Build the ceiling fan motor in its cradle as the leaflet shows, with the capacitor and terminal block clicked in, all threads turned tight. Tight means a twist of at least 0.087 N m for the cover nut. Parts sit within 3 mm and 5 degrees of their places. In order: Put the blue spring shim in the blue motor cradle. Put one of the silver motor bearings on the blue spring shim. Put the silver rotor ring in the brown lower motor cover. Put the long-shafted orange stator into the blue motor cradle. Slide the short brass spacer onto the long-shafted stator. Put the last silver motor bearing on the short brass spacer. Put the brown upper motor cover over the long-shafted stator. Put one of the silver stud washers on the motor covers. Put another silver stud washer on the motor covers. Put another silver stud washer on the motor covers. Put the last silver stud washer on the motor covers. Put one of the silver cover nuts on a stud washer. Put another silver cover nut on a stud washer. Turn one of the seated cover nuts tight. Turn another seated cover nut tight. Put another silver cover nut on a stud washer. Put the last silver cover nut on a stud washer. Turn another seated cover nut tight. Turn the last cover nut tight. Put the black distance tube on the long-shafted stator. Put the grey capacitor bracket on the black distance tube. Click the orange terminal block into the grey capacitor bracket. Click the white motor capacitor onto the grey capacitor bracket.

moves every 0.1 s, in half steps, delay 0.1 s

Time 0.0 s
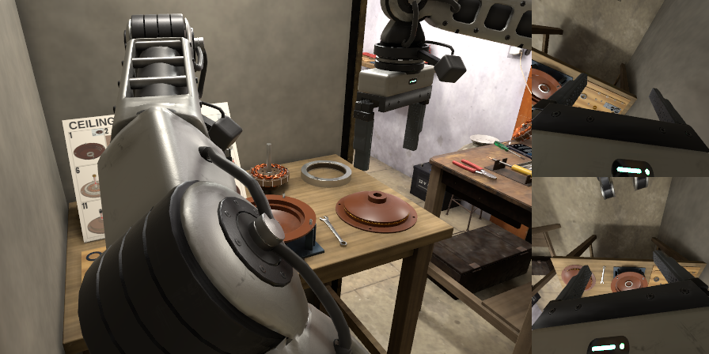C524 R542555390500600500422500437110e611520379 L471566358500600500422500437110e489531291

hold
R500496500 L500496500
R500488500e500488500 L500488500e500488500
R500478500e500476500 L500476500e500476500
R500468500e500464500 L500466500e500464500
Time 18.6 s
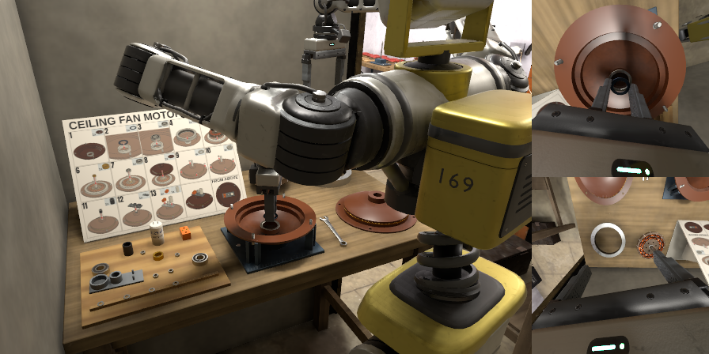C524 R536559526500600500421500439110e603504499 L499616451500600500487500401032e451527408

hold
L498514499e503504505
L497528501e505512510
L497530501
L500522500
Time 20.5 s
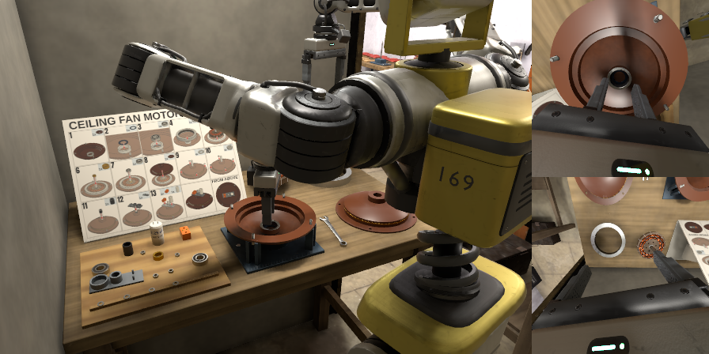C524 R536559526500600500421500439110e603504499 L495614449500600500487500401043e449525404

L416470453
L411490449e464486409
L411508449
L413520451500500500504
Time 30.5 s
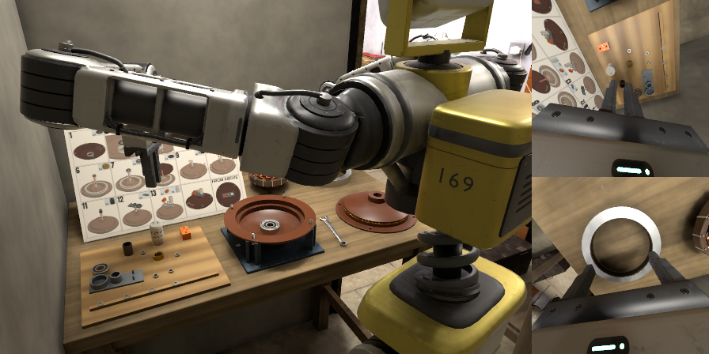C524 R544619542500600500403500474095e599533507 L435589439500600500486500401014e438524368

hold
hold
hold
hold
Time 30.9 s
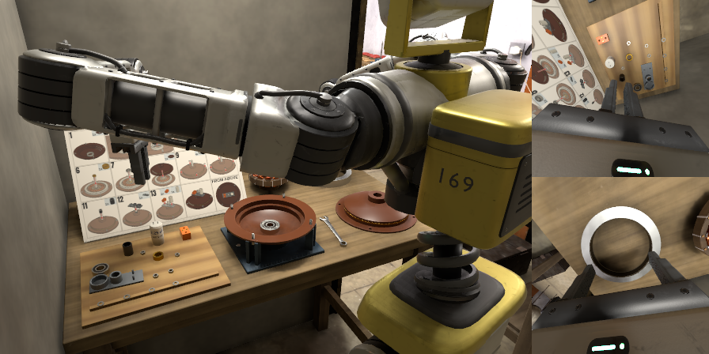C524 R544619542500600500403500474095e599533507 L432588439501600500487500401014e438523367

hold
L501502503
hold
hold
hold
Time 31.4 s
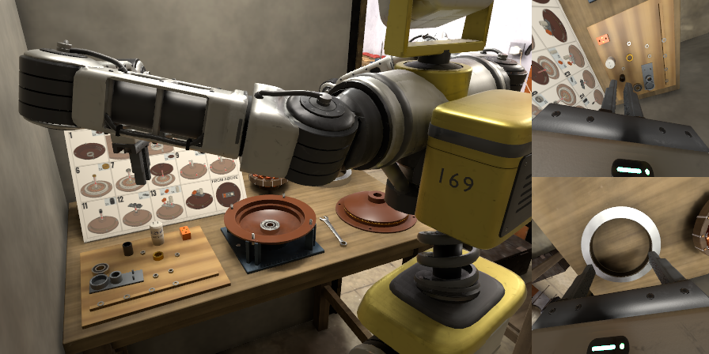C524 R544619542500600500403500474095e599533507 L432588439500600500486500401014e438524368

R499520497
R499538496
R499550496 L500500500
R499550497
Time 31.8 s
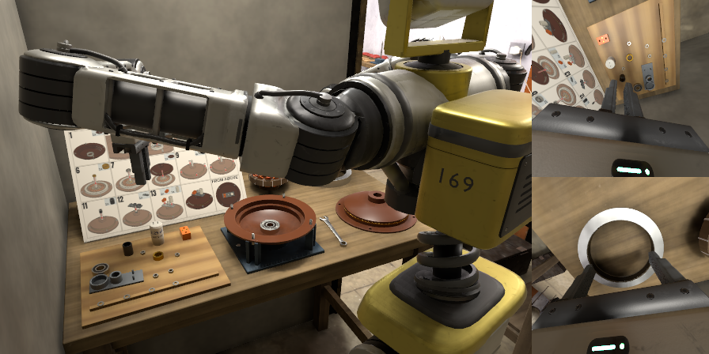C524 R544624541500600500403500474095e598535507 L432588439500600500486500401014e438524368

R498542499
R500530500
R500514500
R500504500500500500515
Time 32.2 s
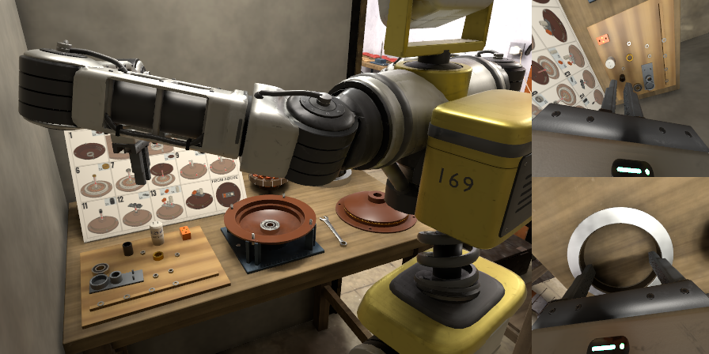C524 R544632541500600500403500474095e596541507 L432588439500600500486500401014e438524368

hold
hold
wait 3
R499478497
R496454492
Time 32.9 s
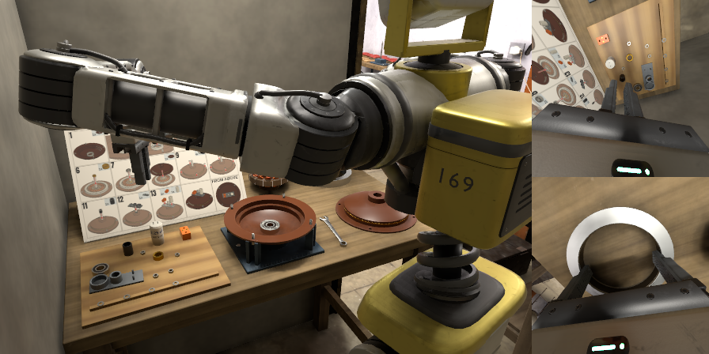C524 R544632541500600500403500474107e596541507 L432588439500600500487500401014e438524368

R484434476
R475432454
R467440433e509464499
R460448420e501470498
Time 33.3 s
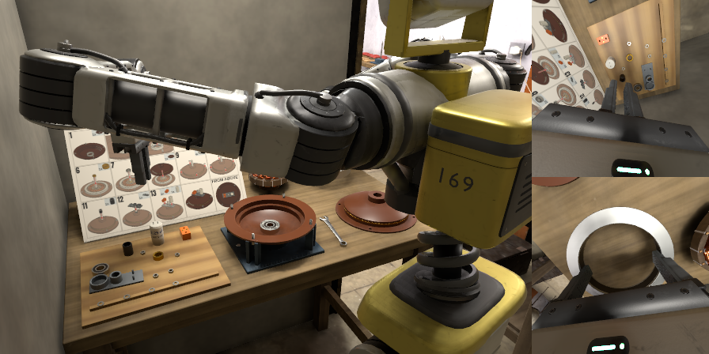C524 R541622536500600500403500474107e599534507 L432588439500600500487500401014e438524368

R455456410e492476498
R452462407e478476497
R452470407
R452476405
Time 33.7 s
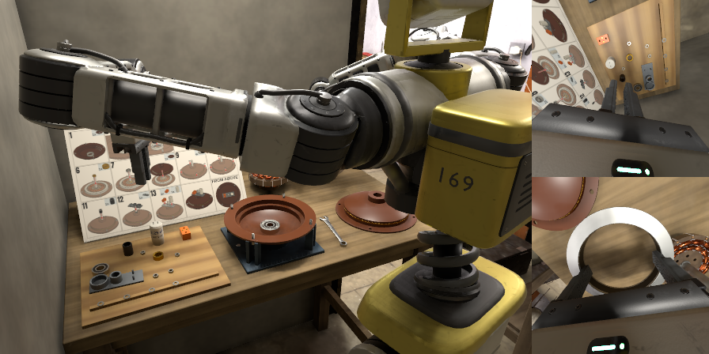C524 R532613518500600500403500474107e597528506 L432588439500600500487500401014e438523368

R452480405
R452484405
R451486403
R451488403e436488484
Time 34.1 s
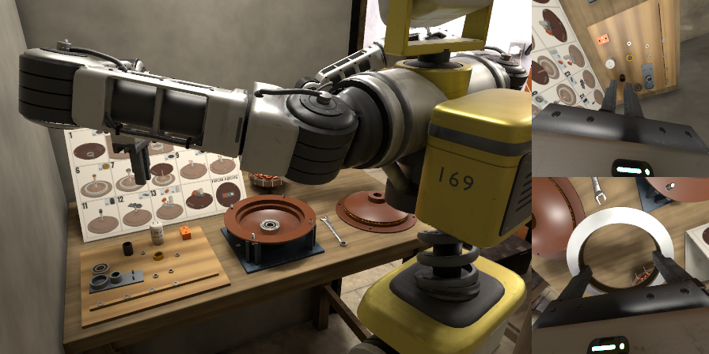C524 R522609497500600500403500474107e587525505 L432588439500600500486500401014e438523368

R453492403e431486478
R452494405
R452496405
R452498405
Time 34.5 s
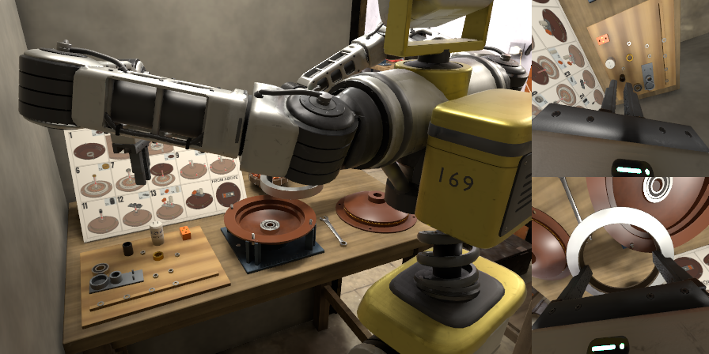C524 R510608474500600500403500474107e568524499 L432588439500600500486500401014e438523368

R452502405
R455504410
R467510431
R478514457
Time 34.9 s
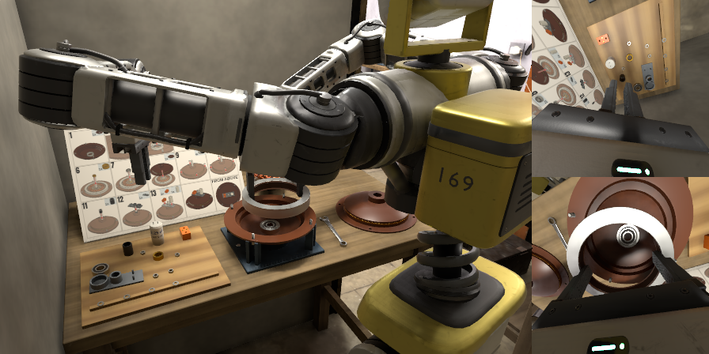C524 R501610457500600500403501474107e556525492 L432588439500600500486500401014e438523368

R491510481
R497500495
hold
hold
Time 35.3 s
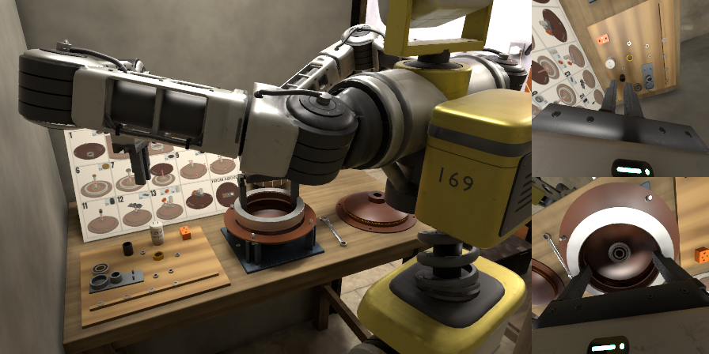C524 R498612451500600500403500474107e551527489 L432588439500600500486500401014e438523368

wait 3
R502496501
R503498499
R503502499e499494497
R503504499
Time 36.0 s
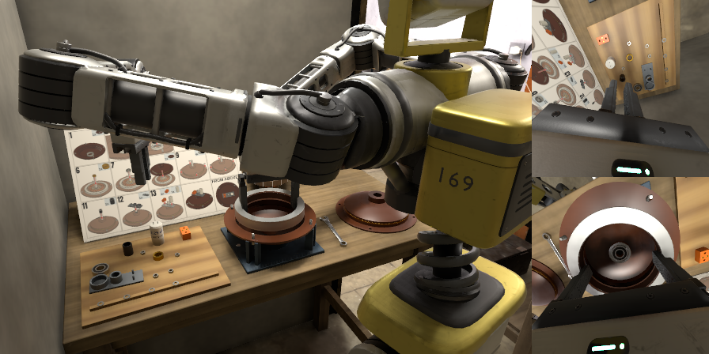C524 R498613451500600500403500474107e551527489 L432588439500600500487500401014e438523368

R502506501
R500506500
R500508500
R500506500
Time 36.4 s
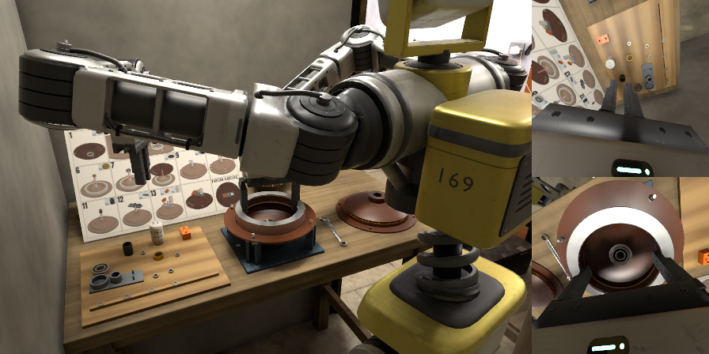C524 R499615451500600500403500474107e551528489 L432588439501600500487500401014e438524368

R500506500
R500506500
R500508500
R500506500
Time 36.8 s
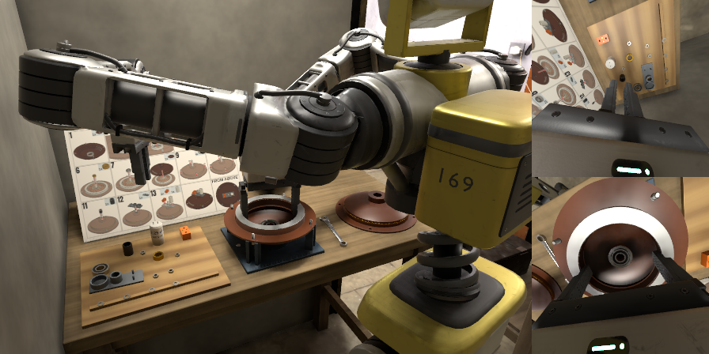C524 R499618451500600500403500474107e551529489 L432588439500600500487500401014e438523368

hold
hold
R500502500500500500490
hold
hold
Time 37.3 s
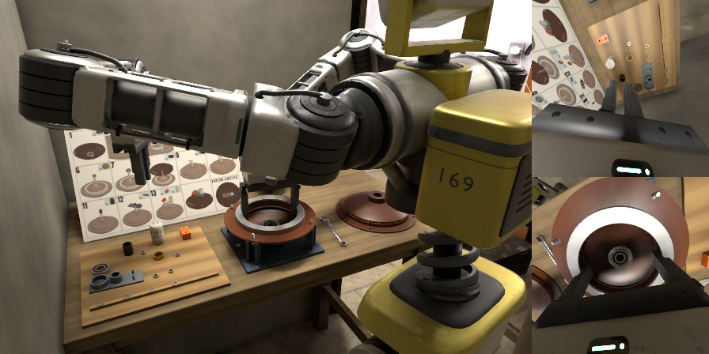C524 R499618451500600500403500474097e551530489 L432588439500600500486500401014e438523368

hold
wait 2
R500472500
R500444506500500500491
R499436535
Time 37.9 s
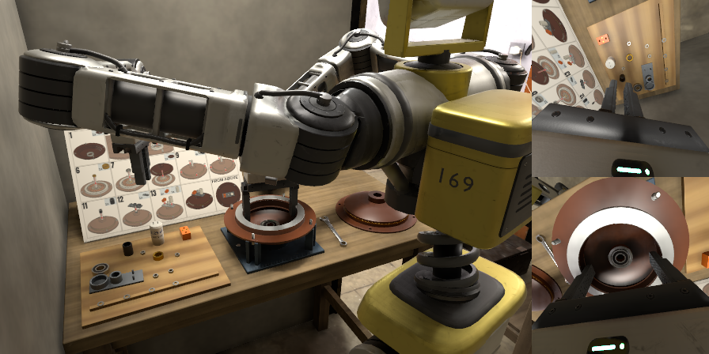C524 R499616451500600500403500474097e551529489 L432588439501600500486500401014e438524368

R500444567498500499481
R500456592
R500468605500500500490
R499474609
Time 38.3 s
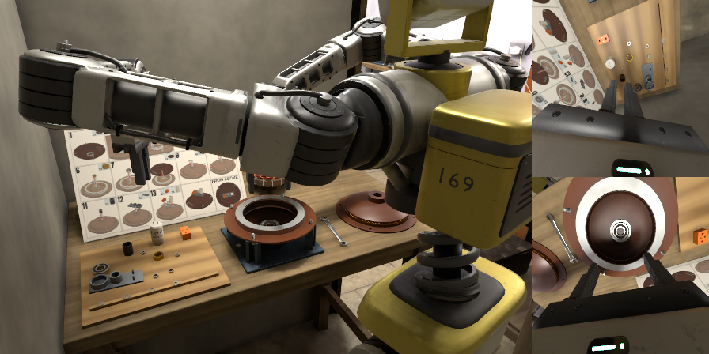C524 R499604463500600499403500474078e559523494 L432588439500600500486500401014e438524368

R499478611500500500489
R501480611e525500514
R501482611503500499490
R499484611
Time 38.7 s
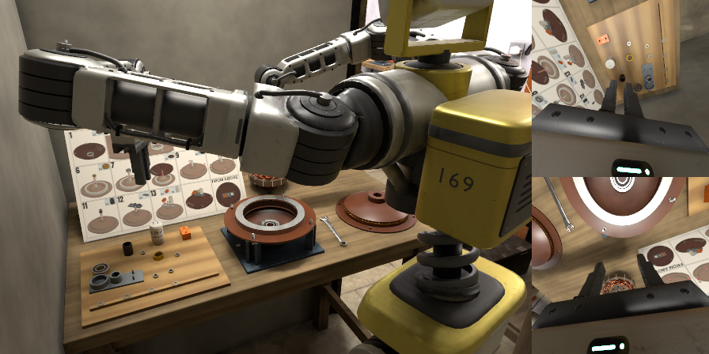C524 R499599487500600499403500474057e567524498 L432588439500600500486500401014e438523368

R499486611500500500490
R498488613
R500492607502500501495
R500496586
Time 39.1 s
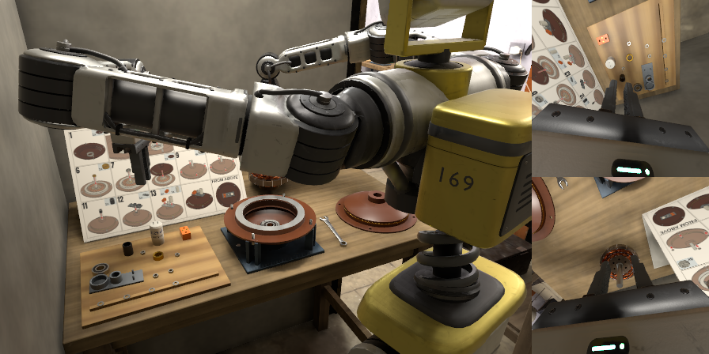C524 R498596511500600499403500474037e568527499 L432588439500600500487500401014e438523368

R497496562
R498498533
hold
hold
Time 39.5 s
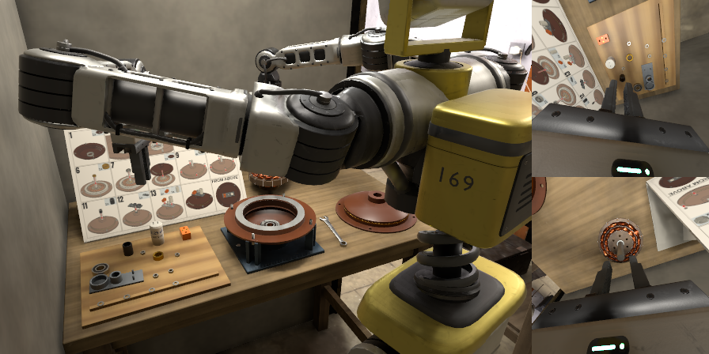C524 R498595525500600499403500474032e564530498 L432588439500600500487500401014e438523368

hold
R499500502
hold
hold
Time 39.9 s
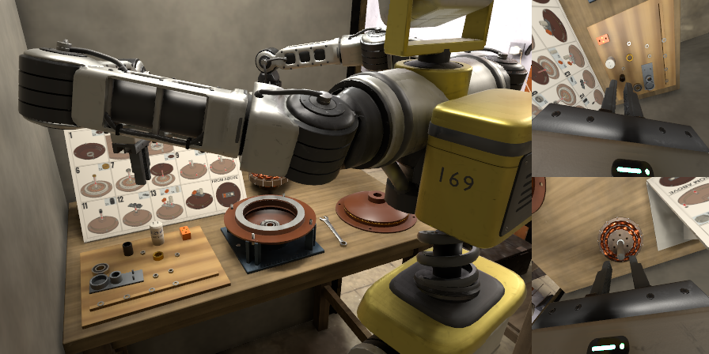C524 R498595525500600500403500474032e564530498 L432588439500600500487500401014e438523368

hold
R499520496
R499542496
R501558498
R500558500
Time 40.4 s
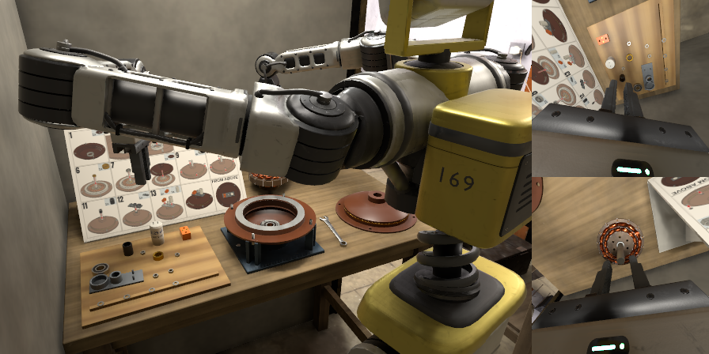C524 R498599525500600500403500474032e564532498 L432588439500600500486500401014e438523368

R500548500
R500534500
R498516499
hold
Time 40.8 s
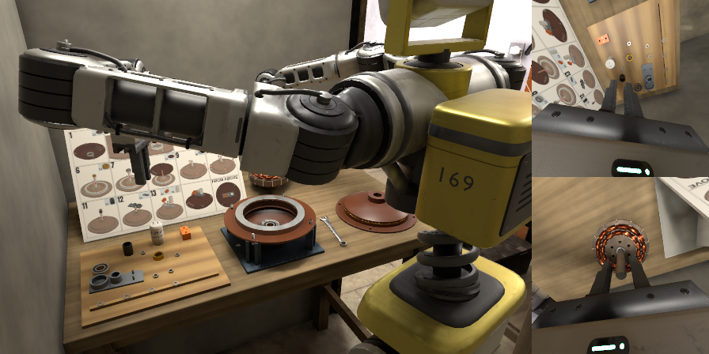C524 R498609525500600500403500474032e563538498 L432588439500600500486500401014e438523368

R500500500
R500500500500500500476
hold
hold
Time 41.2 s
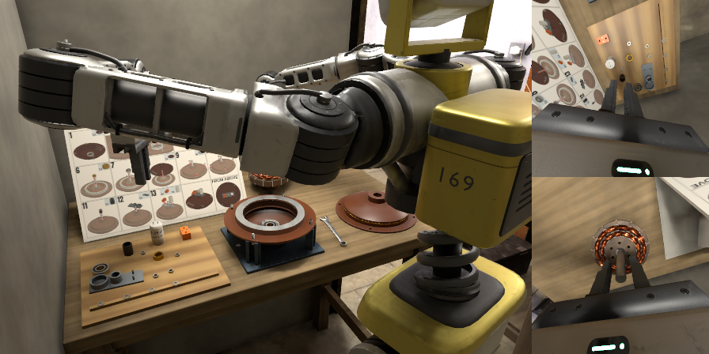C524 R498610525500600500403500474027e563538498 L432588439500600500486500401014e438523368

hold
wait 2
R500476500
R500452500
R498428499
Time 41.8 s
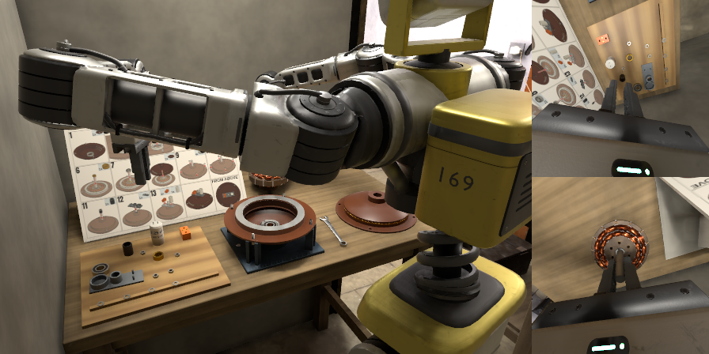C524 R498610524501600500404501474015e563538498 L432588439501600500487500401014e438523368

R497416489
R499422464e518448503
R501434437e522446505
R502446413e522452503
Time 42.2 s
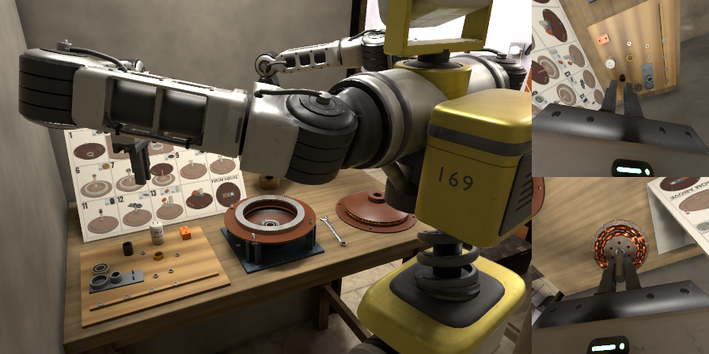C524 R498595522500600500403500474015e566529498 L432588439501600500487500401014e438523368

R502450402e517454499
R500460395e510460495
R500468395e500468492
R500476393e493474489
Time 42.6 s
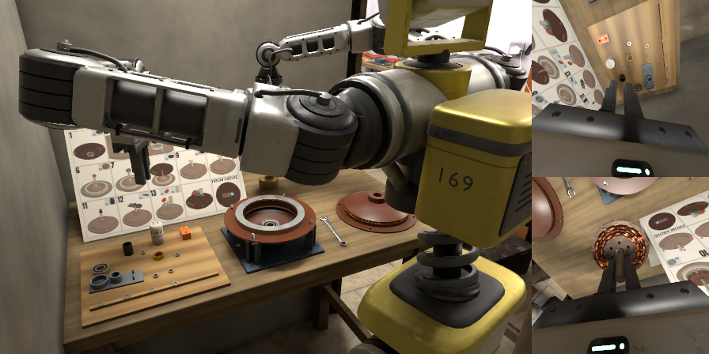C524 R498587502500600500403500474015e569520498 L432588439501600500487500401014e438523368

R501482391e485478487
R499488389e480478483
R501492389e473478479
R501494391e468480475
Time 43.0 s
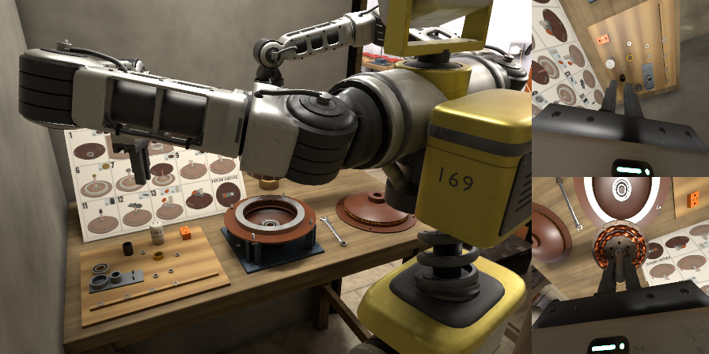C524 R498584479500600500403500474015e567515496 L432588439501600500487500401014e438523368

R502500394e463486472
R500512406e462496473
R501524425e464502476
R501534456e473510485
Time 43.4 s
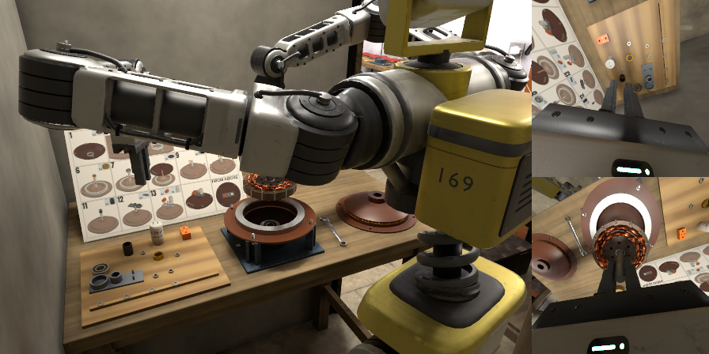C524 R498586456500600500403500474015e559513490 L432588439501600500486500401014e438523368

R503536484e485516495
R503520499e494512500
Re498502499
R500492500
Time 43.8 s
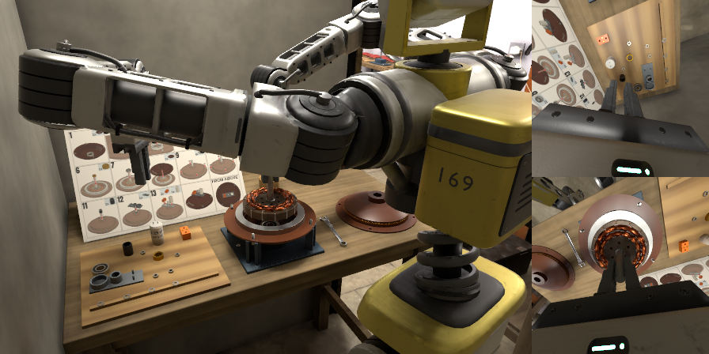C524 R499594451500600500403500474015e555515489 L432588439501600500486500401014e438523368

hold
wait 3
R500494500
R499496502
R499498504
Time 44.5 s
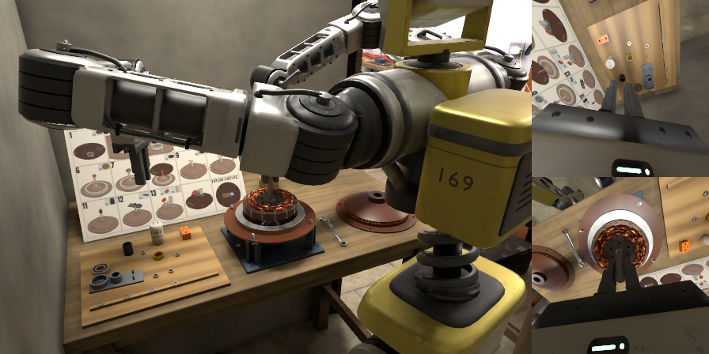C524 R499594451500600500403500474015e555516489 L432588439501600500487500401014e438523368

R499500502
R500504500
R501504498
R501504498
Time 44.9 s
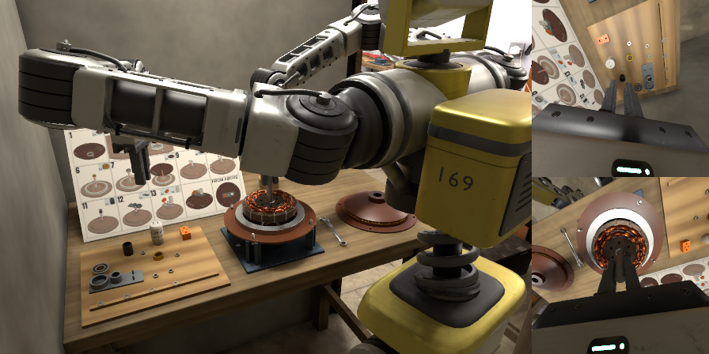C524 R498596451500600500403500474015e555517489 L432588439501600500487500401014e438523368

R501504498
R502504501
R502504501498500499500
R500504500
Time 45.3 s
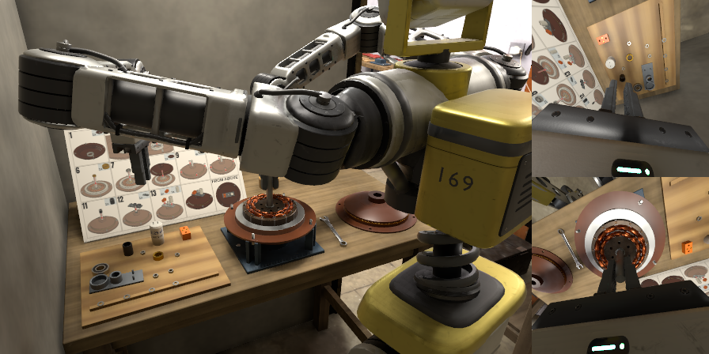C524 R498598451500600500403500474015e554518489 L432588439501600500487500401014e438523368

R501504498
R501504498
R501504498
R500502500
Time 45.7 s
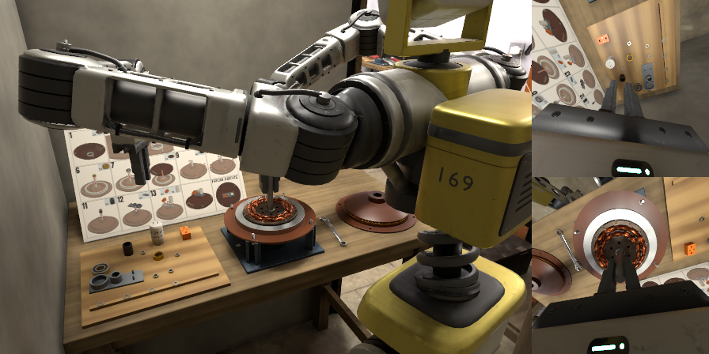C524 R499601451500600499403500474015e554520489 L432588439501600500487500401014e438523368

R500500500
hold
hold
R500500500500500500513
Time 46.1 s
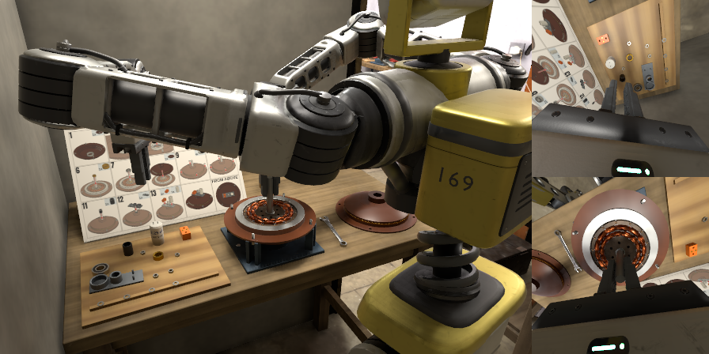C524 R498602451501600499403500474015e554520489 L432588439500600500486500401014e438523368

hold
hold
hold
hold
hold
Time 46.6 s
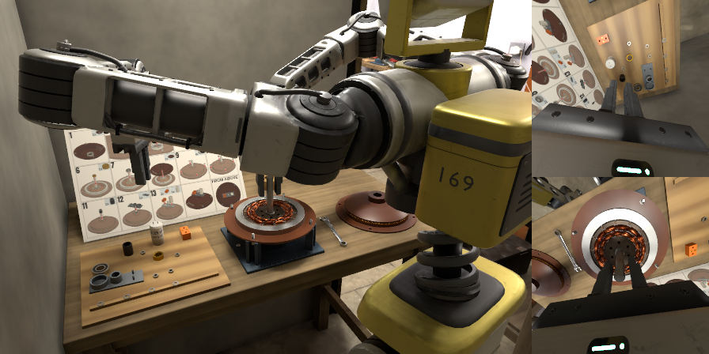C524 R498602451500600499403500474028e554520489 L432588439500600500486500401014e438523368

R503502499
hold
hold
R500480500e505482497
R500456500
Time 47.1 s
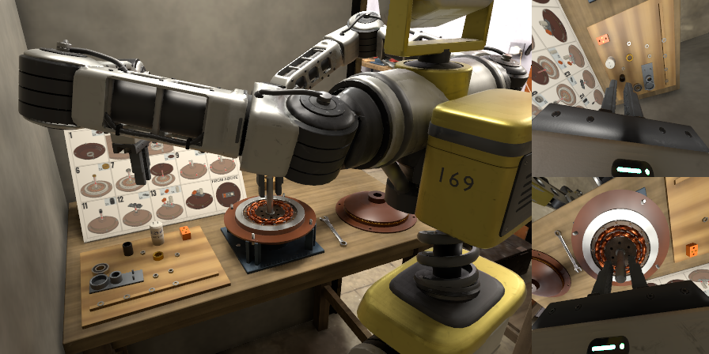C524 R499602451501600499403500474028e554521489 L432588439500600500486500401014e438523368

R500438500
R500434500
R500442500
R500458500
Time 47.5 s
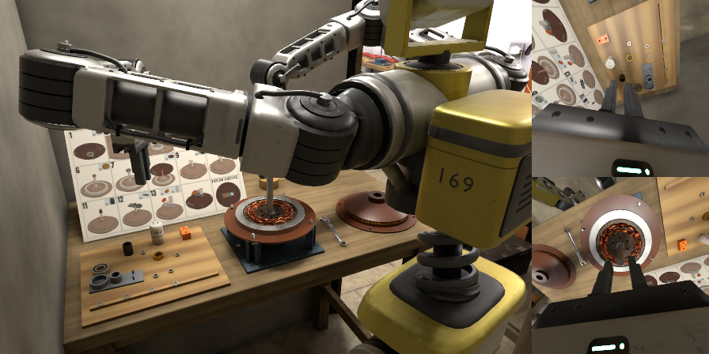C524 R499589451500600499403500474028e556514489 L432588439500600500486500401014e438524368

R500478500
hold
hold
R500500500
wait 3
R499498502
hold
